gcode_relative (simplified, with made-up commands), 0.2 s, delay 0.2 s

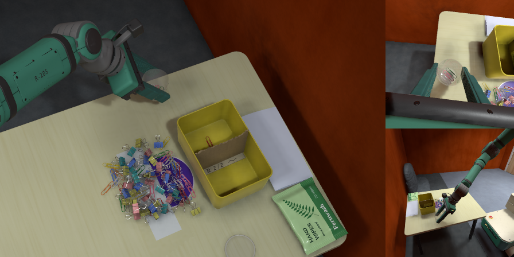R 666 -44 53, 57 -4 -82, -7 -100 0, 56. Camera 372 -685 1224, 24 39 -89, 91 -41 7

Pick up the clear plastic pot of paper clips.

G91 G1 X16.2 Y-23.3 Z28.9 A2.7 B-0.4 C-5.3 S52.9
